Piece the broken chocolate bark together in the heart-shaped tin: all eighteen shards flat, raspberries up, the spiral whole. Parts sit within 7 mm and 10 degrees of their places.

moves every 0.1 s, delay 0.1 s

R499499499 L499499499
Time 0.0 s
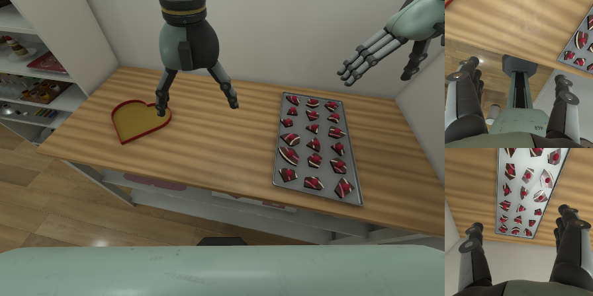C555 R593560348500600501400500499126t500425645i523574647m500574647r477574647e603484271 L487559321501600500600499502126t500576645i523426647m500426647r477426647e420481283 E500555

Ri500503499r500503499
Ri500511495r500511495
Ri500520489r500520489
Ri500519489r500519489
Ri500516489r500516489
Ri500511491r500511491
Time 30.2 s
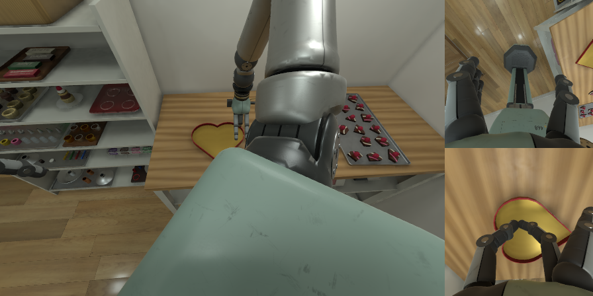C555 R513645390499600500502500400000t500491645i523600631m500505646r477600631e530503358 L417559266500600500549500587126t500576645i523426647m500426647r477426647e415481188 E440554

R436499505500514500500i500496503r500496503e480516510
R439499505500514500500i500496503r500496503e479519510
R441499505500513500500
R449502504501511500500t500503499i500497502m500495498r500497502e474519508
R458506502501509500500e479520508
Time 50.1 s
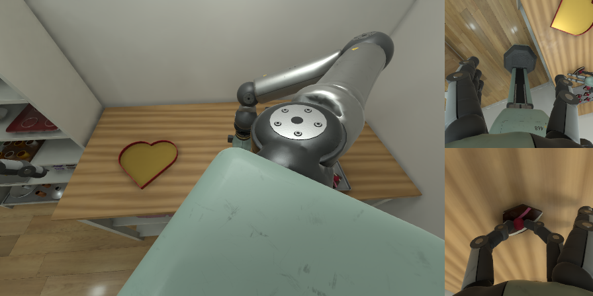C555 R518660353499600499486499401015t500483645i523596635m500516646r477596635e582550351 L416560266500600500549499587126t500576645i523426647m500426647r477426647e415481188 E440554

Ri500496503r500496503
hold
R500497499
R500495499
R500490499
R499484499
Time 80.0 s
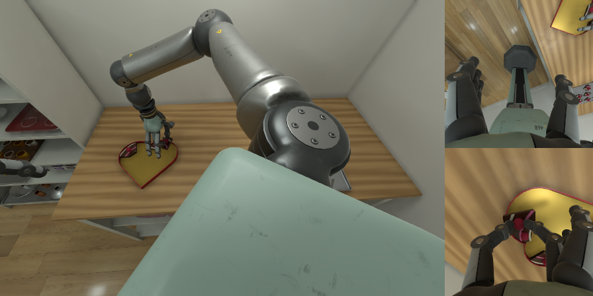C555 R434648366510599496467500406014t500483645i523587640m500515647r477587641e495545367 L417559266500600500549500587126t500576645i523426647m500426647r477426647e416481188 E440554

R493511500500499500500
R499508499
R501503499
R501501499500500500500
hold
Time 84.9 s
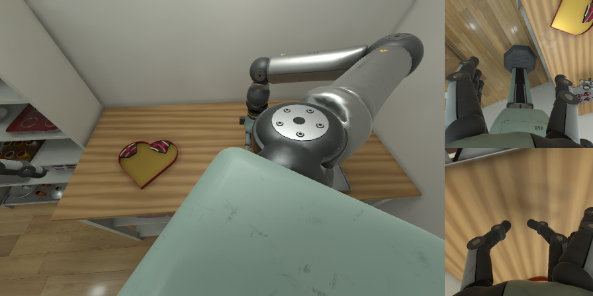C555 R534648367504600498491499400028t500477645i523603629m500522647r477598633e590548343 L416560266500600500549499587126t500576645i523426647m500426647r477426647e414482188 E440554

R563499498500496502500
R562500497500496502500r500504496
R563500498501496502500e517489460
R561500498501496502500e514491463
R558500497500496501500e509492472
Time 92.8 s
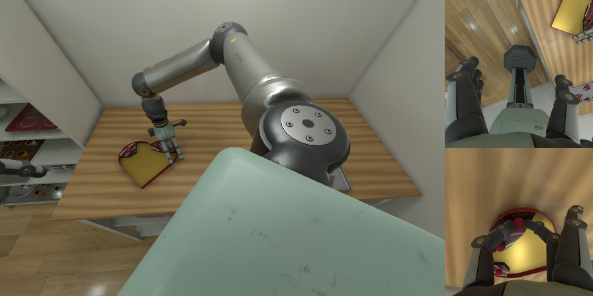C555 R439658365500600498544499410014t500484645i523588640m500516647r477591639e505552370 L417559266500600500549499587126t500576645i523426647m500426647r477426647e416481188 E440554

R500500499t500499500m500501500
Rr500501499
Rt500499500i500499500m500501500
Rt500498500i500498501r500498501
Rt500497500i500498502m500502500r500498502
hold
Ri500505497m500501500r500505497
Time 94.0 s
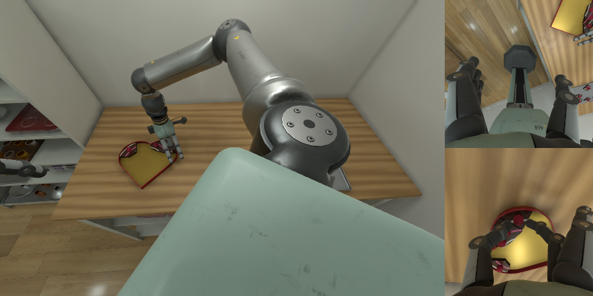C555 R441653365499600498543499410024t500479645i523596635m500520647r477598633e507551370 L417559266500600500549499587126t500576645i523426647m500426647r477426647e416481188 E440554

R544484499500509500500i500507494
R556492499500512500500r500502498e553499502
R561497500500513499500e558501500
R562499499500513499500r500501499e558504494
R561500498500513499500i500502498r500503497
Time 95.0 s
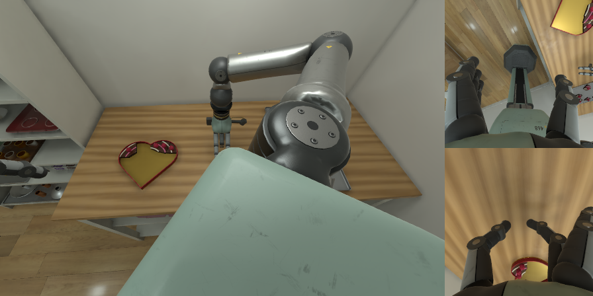C555 R501647367499600499499499400027t500477645i523601631m500521647r477600631e567554361 L417560266500600500549499587126t500576645i523426647m500426647r477426647e415481188 E440554

R561500498500513500500e548486462 Le501500502
R561499500500513500500e540473462 Le501500503
R560499500500513500500e534470461
R560499500500513499500e529479461
R561499500500513499500e528487458
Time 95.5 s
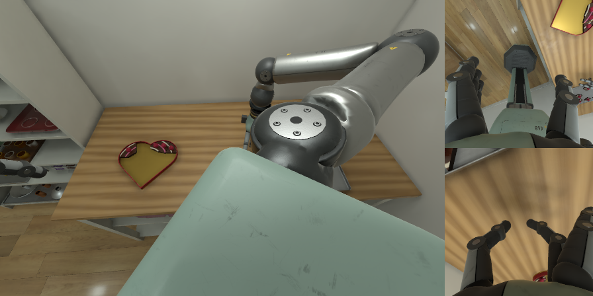C555 R535647367499600499475499403027t500477645i523601631m500521647r477600631e592545340 L416560266500600500549499587126t500576645i523426647m500426647r477426647e415481188 E440554

R559500500500513500500e524491459
R556500500500512500500e520492462
R550501499500511500500
R540503499500509500500
R532506499500507499500
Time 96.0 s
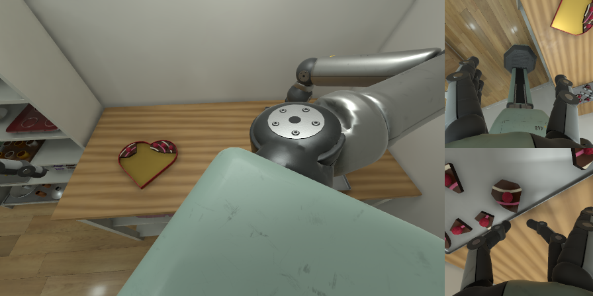C555 R564647368499600499454499411027t500476645i523601631m500521647r477600631e604540319 L416560266500600501549499587126t500576645i523426647m500426647r477426647e415481189 E440554

R522508500501504499500
R513509499501502500500
R505507499500501500500
R502504498
hold
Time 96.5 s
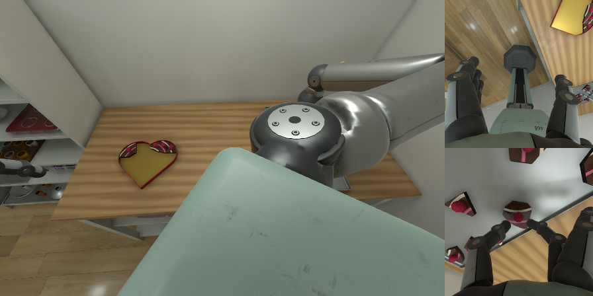C555 R573652368500600499449499414027t500476645i523601631m500521647r477600631e605540316 L416560266500600500549499587126t500576645i523426647m500426647r477426647e415481189 E440554

R500499499
hold
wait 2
R500503499e501505500
R501507500
R501509500
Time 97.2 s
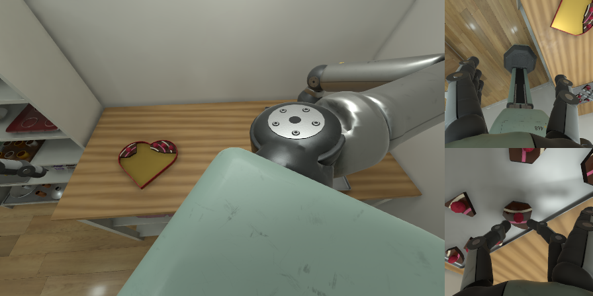C555 R573653369500600499449499414027t500476645i523601631m500521647r477600631e606541316 L416560266500600501549499587126t500576645i523426647m500426647r477426647e415481189 E440554

R500509499t500503500i500502498m500497500r500502498
R500508499t500506500m500494500
R500506499m500494500
R500503498t500506499i500502498m500493499
R500501499t500506499m500493499
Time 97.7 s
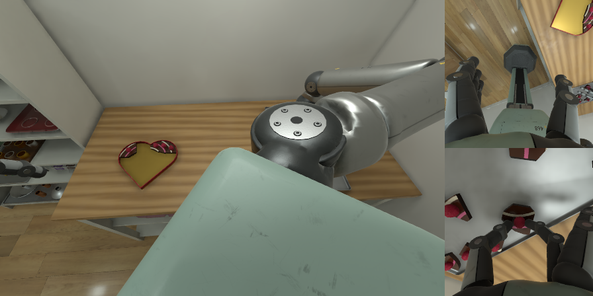C555 R573658369500600499449499414019t500481645i523601631m500517647r477600632e605543318 L416560266500600500549499587126t500576645i523426647m500426647r477426647e415481188 E440554

R500500499t500502499m500496499
Rt500505498i500499500m500492497r500501499
Ri500497502r500498502
Ri500497503r500497503
Ri500499501r500497503
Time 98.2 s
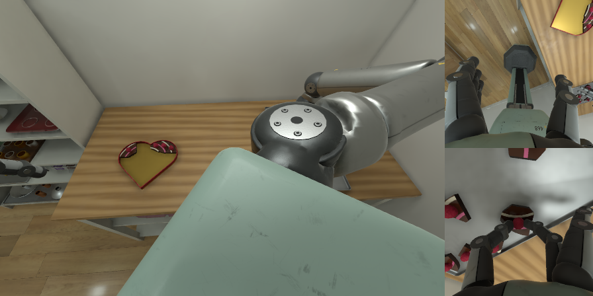C555 R573658369500600499449499414014t500483645i523595635m500515647r477598633e605543318 L416560266500600500549499587126t500576645i523426647m500426647r477426647e415481189 E440554

R500498499
R501496499i500499501r500498501
R501491499r500498501
R499485498r500497502
R490476498500501500500r500495503e501494496
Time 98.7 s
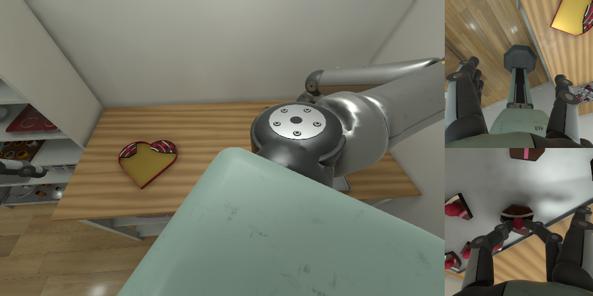C555 R573656369500600499449499414014t500483645i523595636m500515647r477593637e605542317 L416560266500600500549500587126t500576645i523426647m500426647r477426647e415481188 E440554

R479471499500502500500
R461478499500504500500r500496503
R446488499500506500500
R438495499500506499500e482512539
R437498500500506499500r500500499e475508546
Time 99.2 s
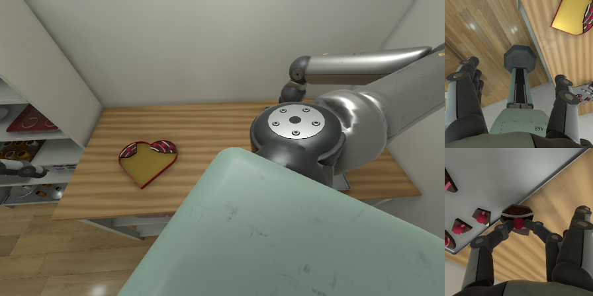C555 R554646369500600500443500418014t500483645i523594636m500515647r477588640e603541323 L416560266500600501549499587126t500576645i523426647m500426647r477426647e415481189 E440554

R435499500500506500500e468504550
R437499498500506500500r500500499e464508548
R436499498500507500500r500499501e461515546
R436498498500507500500
R436498499500506500500
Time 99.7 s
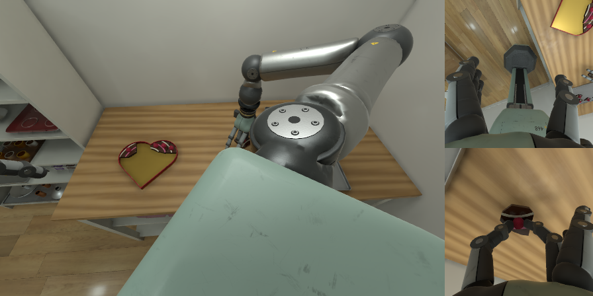C555 R518646368500600499434499425014t500483645i523594636m500515647r477588640e586546347 L416560266500600500549500587126t500576645i523426647m500426647r477426647e415481188 E440554

R436499499501506500500
R436499499501507500500
R437498499500507500500
R436498499500506500500
R436499498501506500500e436508518
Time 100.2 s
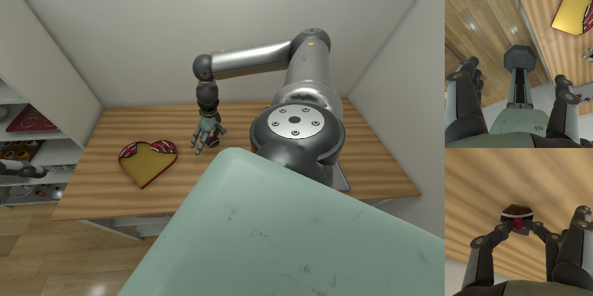C555 R483646367500600499425499434014t500483645i523594636m500515647r477587641e556554366 L417560266500600500549500587126t500576645i523426647m500426647r477426647e415481188 E440554

R436499498501506500500e435497513
R436498499501506500500e432488508
R436498499501506501500e432481502 Le499500501
R437498499501506501500e432477495 Le499501502
R436497500501507501500e432481489
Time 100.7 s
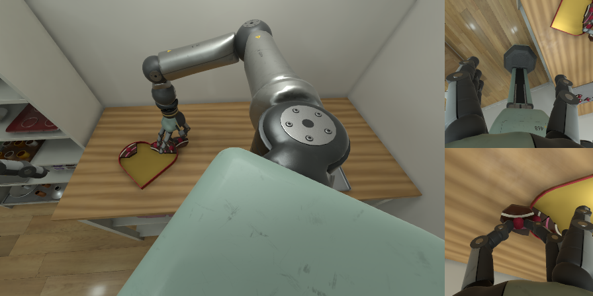C555 R448646366500600499418499443014t500483645i523594636m500515647r477587641e520552372 L417560266500600500549500587126t500576645i523426647m500426647r477426647e416481188 E440554

R436497500501507501500e435493484
R440499499500506500500e440502481
R444500498500505500500e443506477
R451502498501505501500e450506475
R461507498501504501500
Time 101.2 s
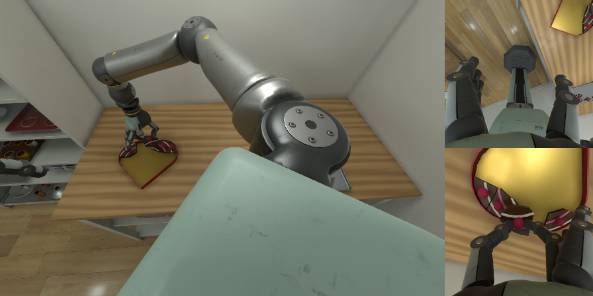C555 R414646366500600499412499453014t500483645i523594636m500515647r477587641e487547363 L417559266500600500549500587126t500576645i523426647m500426647r477426647e416481188 E440554

R475510499
R486512499501501501500
R495510499
R500506499
hold
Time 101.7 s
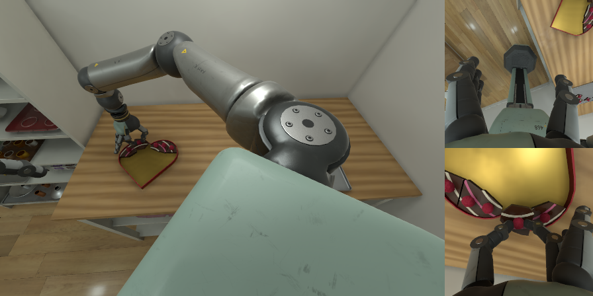C555 R404652366499600499410499456014t500483645i523594636m500515647r477587641e473552355 L417559266500600500549499587126t500576645i523426647m500426647r477426647e416481188 E440554

R501500499
hold
hold
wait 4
R502498499
hold
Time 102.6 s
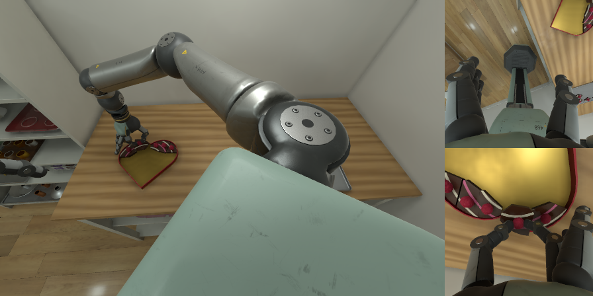C555 R404652366499600500410499456014t500483645i523594636m500515647r477587641e473552355 L417559266500600500549499587126t500576645i523426647m500426647r477426647e416481188 E440554

hold
hold
R501500499499500500500
R502502498
R503504498500500501500
R502504498
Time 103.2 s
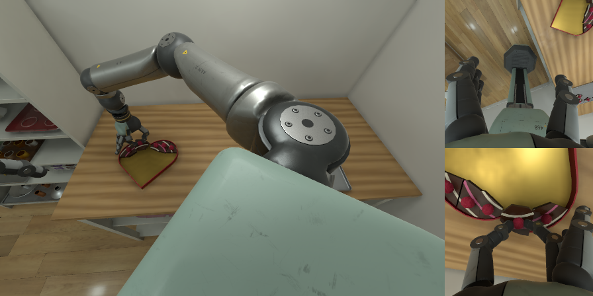C555 R405653366499600499410499456014t500483645i523594636m500515647r477587641e474553355 L417559266500600501549499587126t500576645i523426647m500426647r477426647e416481188 E440554

R502505498
R501504499
R501504500
R501504500
R501504500
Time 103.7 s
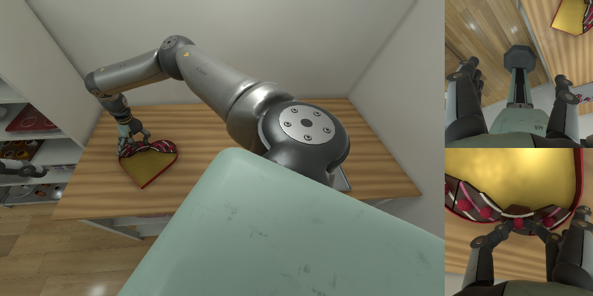C555 R405656366498600499410498456014t500483645i523594636m500515647r477587641e474554356 L417559266500600501549499587126t500576645i523426647m500426647r477426647e416481188 E440554

R501503501
R501503501t500503499m500495498
R501502499t500501500m500499500
Rt500499500m500501500
R501499499
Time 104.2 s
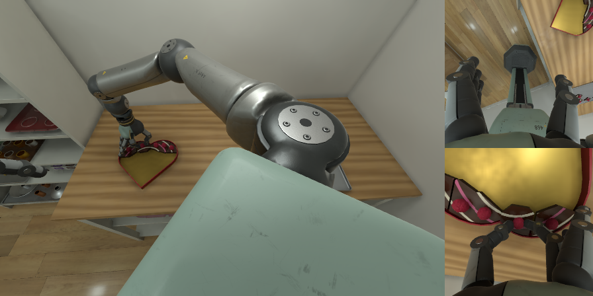C555 R405658366498600499410498456015t500482645i523594636m500515647r477587641e474556355 L417559266500600500549499587126t500576645i523426647m500426647r477426647e416481188 E440554

Rt500499500m500501500
Rt500498500
Rt500497500m500502500
Rt500498500
Rt500499500i500502498m500502500r500504497
R501497499i500505496r500510493
R501490499i500507494r500512491
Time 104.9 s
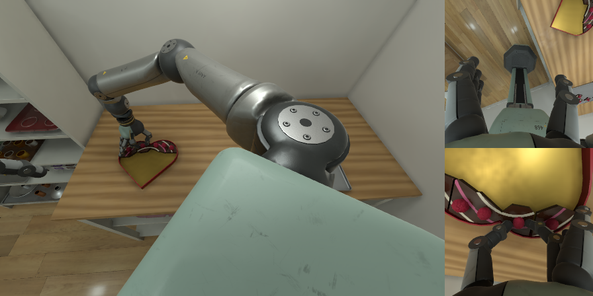C555 R405658367498600499410498456021t500479645i523594636m500518647r477587640e474556355 L417559266500600500549499587126t500576645i523426647m500426647r477426647e416481188 E440554

R504481499t500499500i500506495m500501499r500510493
R513474500500497500500t500497500i500503497m500503499r500507495
R528474501499493500500i500503497r500504497
R545482503499487500500r500502498e542484524
R559491505500483500500i500504496e552488524
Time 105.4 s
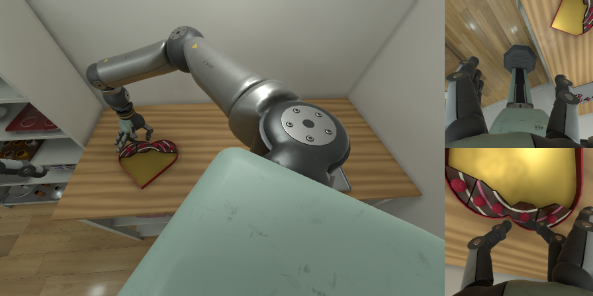C555 R411649367498600499413498451026t500477645i523600632m500521646r477602630e482550361 L417559266500600501549499587126t500576645i523426647m500426647r477426647e416481188 E440554

R565497505500482499500i500504496e555492521
R565500505499482499500r500503498e555496516
R565500504499481499500
R564499504499481500500r500502498
R563499504499482500500
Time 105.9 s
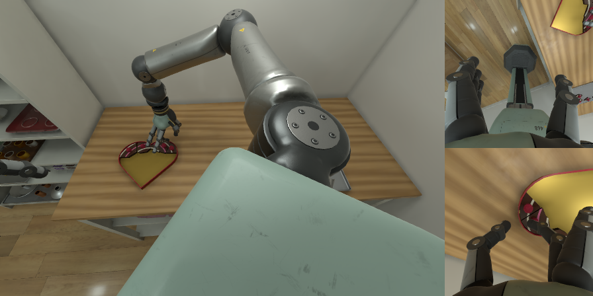C555 R445647371499600498434498425027t500476645i523600632m500522646r477602630e513546371 L417560266500600500549499587126t500576645i523426647m500426647r477426647e415481188 E440554

R564499504500482500500
R565499504500481500500
R563499504500481500500
R563500504500481499500
R564500504499481499500
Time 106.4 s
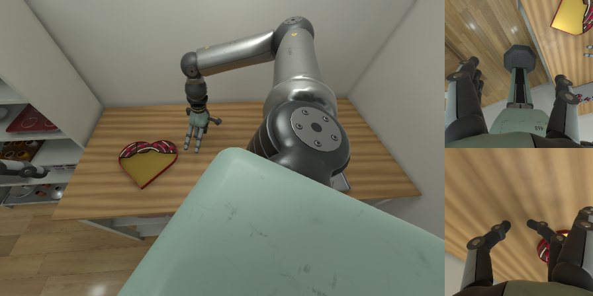C555 R479647374499600499464498407027t500476645i523600632m500522646r477603629e548550369 L417560266500600500549499587126t500576645i523426647m500426647r477426647e415481188 E440554

R563500504499481500500
R563500504500481501500
R564499505500481501500e549499467 Le500501502
R564499504500482500500e541483469
R563499504501482500500e533473470 Le499500502
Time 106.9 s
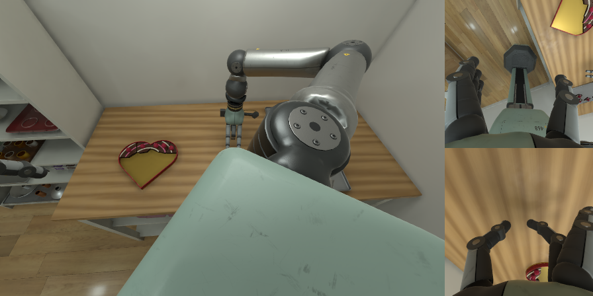C555 R514647378499600498499498400027t500476645i523600632m500522646r477603629e579555353 L417560266500600500549499587126t500576645i523426647m500426647r477426647e415481188 E440554

R564499505501481500500e529468469
R563499506500481500500
R564499506500481501500
R563499505501481501500
R565499504501481501500e514487475
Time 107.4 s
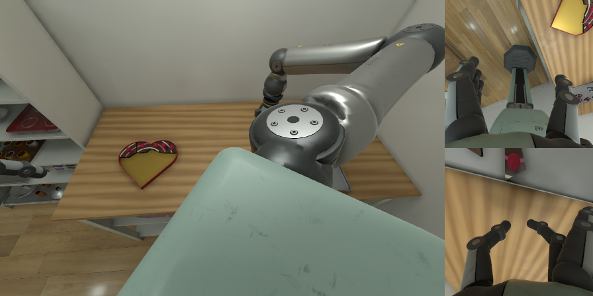C555 R549647382500600498533498406027t500476645i523600632m500522646r477603629e595542337 L416560266500600500549499587126t500576645i523426647m500426647r477426647e415482188 E440554

R563499505500481501500e511490479
R563500505501481501500e507491484
R563500505501482500500e504490489
R564499505501482500500e502491493
R560499505501482501500e499493499
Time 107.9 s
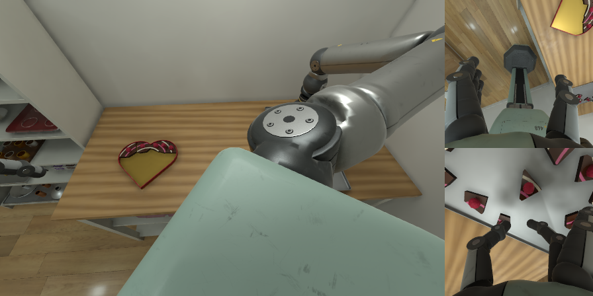C555 R584647386500600499564499423028t500476645i523600632m500522646r477603629e600535326 L416560266500600501549499587126t500576645i523426647m500426647r477426647e414481189 E440554

R554500504501483500500e497496504
R548502503501486500500e497502507
R538504503500489500500
R527507502500492500500
R516509501501495499500
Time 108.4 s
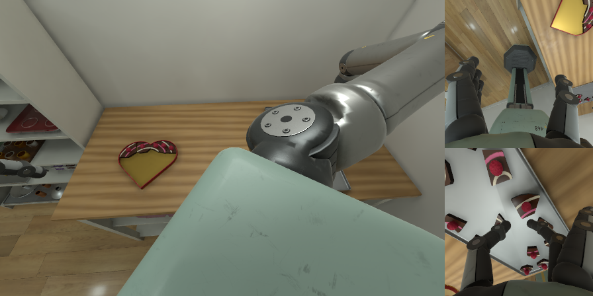C555 R612649389499600499583500444028t500476645i523600632m500522646r477603629e599534327 L416560266500600501549499587126t500576645i523426647m500426647r477426647e414482189 E440554

R507507499501498499500
R503504498
hold
hold
hold
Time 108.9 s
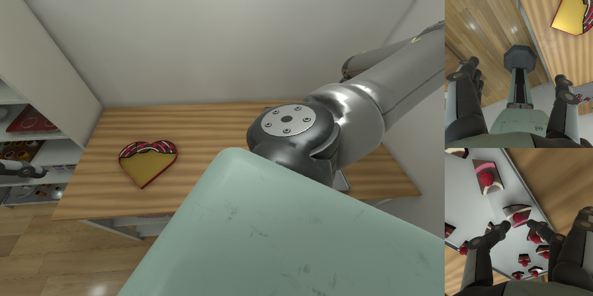C555 R616652389500600500586500448028t500476645i523600632m500522646r477603629e598536329 L416560266500600500549499587126t500576645i523426647m500426647r477426647e414482188 E440554

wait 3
R500499499
R499500499
hold
hold
R500502499500499500500
R499506499
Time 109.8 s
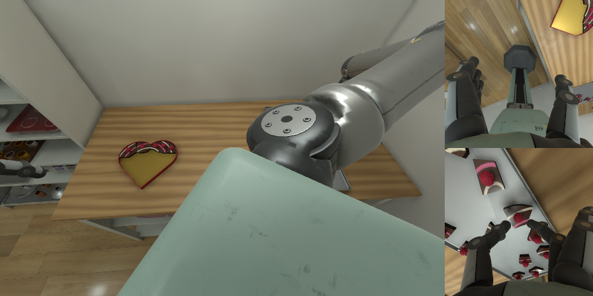C555 R616652389500600500586499448028t500476645i523600632m500522646r477603629e598536329 L416560266500600500549499587126t500576645i523426647m500426647r477426647e414482188 E440554

R499509500
R500510499t500502500i500503497m500499500
R501509499t500506500m500495500
R500506499
R500503498t500506500m500495500
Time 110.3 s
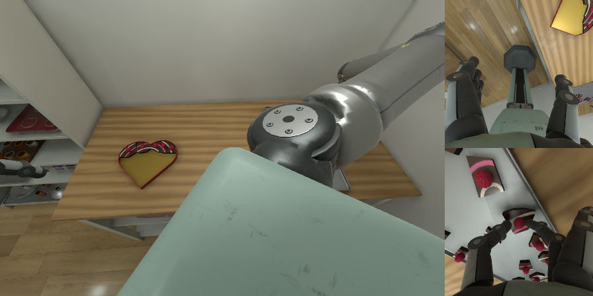C555 R616658390500600499586499449022t500479645i523599632m500519646r477603629e598539331 L416560266500600500549499587126t500576645i523426647m500426647r477426647e414482188 E440554

R500501498t500506500m500495500
Rt500506500m500499500
Rt500502499m500498499
Rt500504498i500501499m500493497r500495504
Rt500503498i500499501m500492497r500494505
Rt500504498i500497502m500492497r500494505
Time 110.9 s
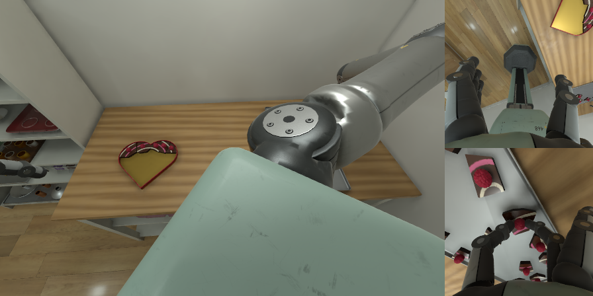C555 R616658390500600500586500449015t500484645i523599633m500517646r477602630e598540332 L416560266500600500549499587126t500576645i523426647m500426647r477426647e414482189 E440554

R501498499i500497502m500492498r500494505
R501496499r500494505
R500491499i500495504m500493498r500493505
R498484498i500494504r500496503
R491476496500502500500i500496503e504488489
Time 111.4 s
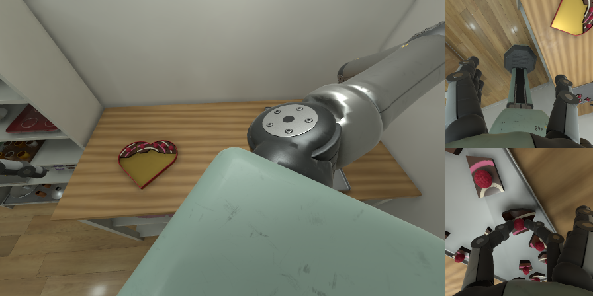C555 R616657390500600499586499449015t500484645i523594636m500516646r477592637e597538331 L416560266500600500549500587126t500576645i523426647m500426647r477426647e414482188 E440554

R480471494500504500500i500499500r500499501
R462478491500508500500i500499500r500499500
R447488488500512500500r500501499
R438495487500514500500i500497502
R437499487500514500500r500498501e503506497
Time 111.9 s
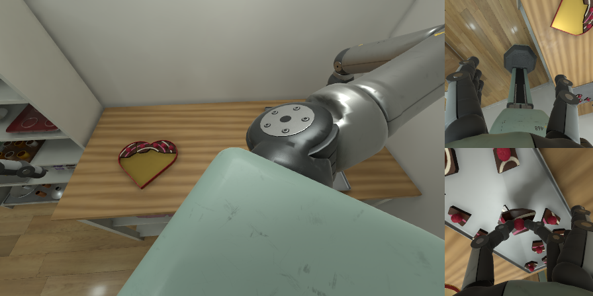C555 R600646386501600500579499439015t500484645i523589639m500516646r477590639e600531324 L416560266500600500549500587126t500576645i523426647m500426647r477426647e414481189 E440554

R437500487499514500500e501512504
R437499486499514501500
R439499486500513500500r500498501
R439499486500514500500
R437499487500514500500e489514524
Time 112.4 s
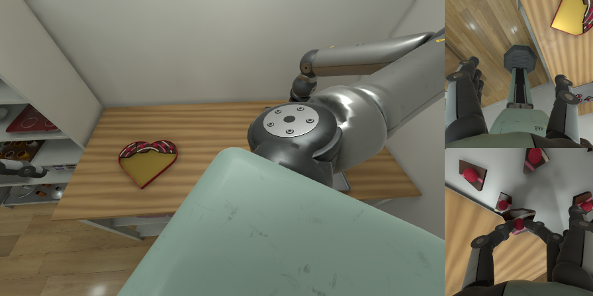C555 R566646379501600500561499421015t500484645i523587641m500516646r477588640e600535326 L416560266500600500549500587126t500576645i523426647m500426647r477426647e414481189 E440554

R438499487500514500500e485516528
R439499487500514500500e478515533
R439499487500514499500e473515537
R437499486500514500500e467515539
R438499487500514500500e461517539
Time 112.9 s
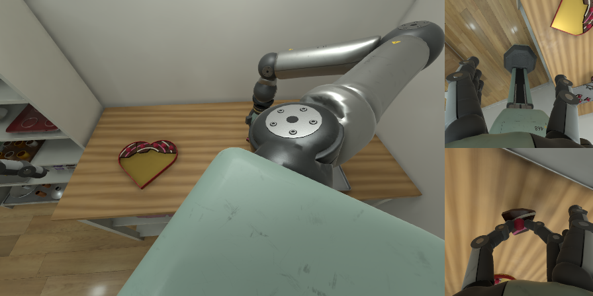C555 R531646372501600500538500407015t500484645i523587641m500516646r477587640e590543342 L416560266500600500549500587126t500576645i523426647m500426647r477426647e414481188 E440554

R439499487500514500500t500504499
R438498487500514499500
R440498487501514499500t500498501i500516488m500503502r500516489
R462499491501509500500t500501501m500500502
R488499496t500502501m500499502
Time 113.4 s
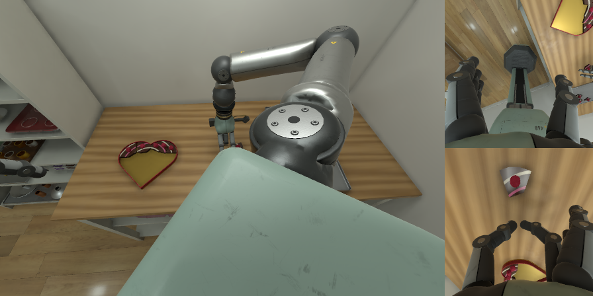C555 R497646365501600500513500401005t500488644i523590639m500510645r477591638e566552362 L416560266500600500549500587126t500576645i523426647m500426647r477426647e415481188 E440554

Rt500503501m500497501
R502499498t500504500m500496500
Rt500499500m500501500
R503501500t500494500m500506500
R510503501500501500500t500490500m500510500
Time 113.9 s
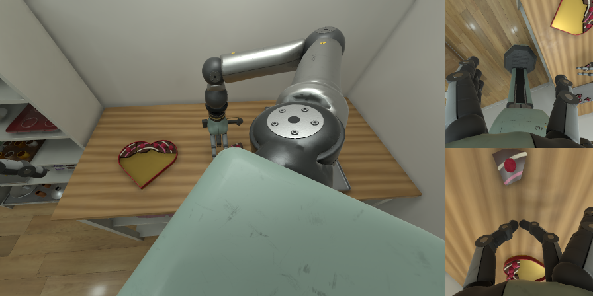C555 R494646364500600500510500401001t500490645i523602629m500508647r477601631e562553364 L417559266500600501549500587126t500576645i523426647m500426647r477426647e415481188 E440554

R519506501500502500500t500489500m500511500
R527508502500502500500t500491500m500509500
R529509502500502500500m500505500
R527509502500503501500
R522507502
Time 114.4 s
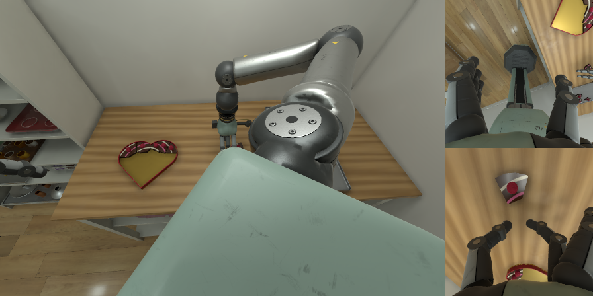C555 R505650365500600500507500400026t500478645i523602629m500521647r477601631e571550359 L417560266500600500549500587126t500576645i523426647m500426647r477426647e415481188 E440554

R516505502501502500500
R510503501
R507501500
R504500499
hold
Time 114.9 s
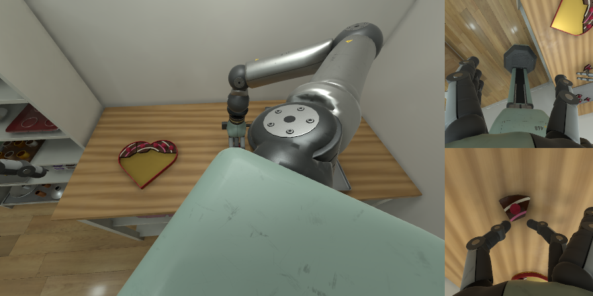C555 R513653367500600500504500400027t500476645i523602629m500522647r477601631e577548355 L416560266500600500549499587126t500576645i523426647m500426647r477426647e415481188 E440554

hold
hold
hold
R505499501500499501500
R511499503500498501500
R511499503500498500500
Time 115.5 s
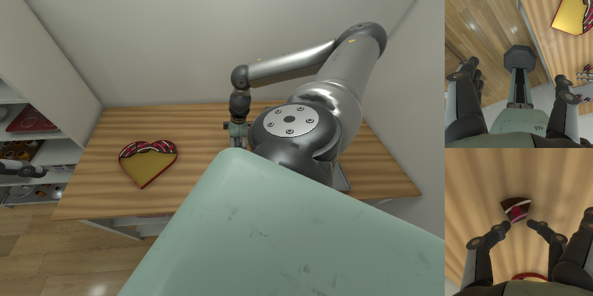C555 R515653368499600500505500400027t500476645i523602629m500522647r477601631e578547354 L417560266500600500549499587126t500576645i523426647m500426647r477426647e415481188 E440554

R507499502500498500500
hold
hold
hold
R501499499
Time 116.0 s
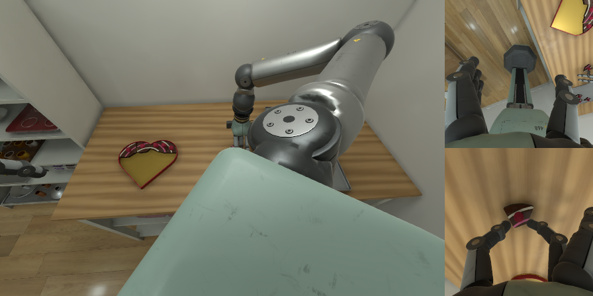C555 R517653369500600500507500400027t500476645i523602629m500522647r477601631e580546353 L416560266500600500549499587126t500576645i523426647m500426647r477426647e415481188 E440554

hold
hold
hold
R501502499
R501506500
R501509500
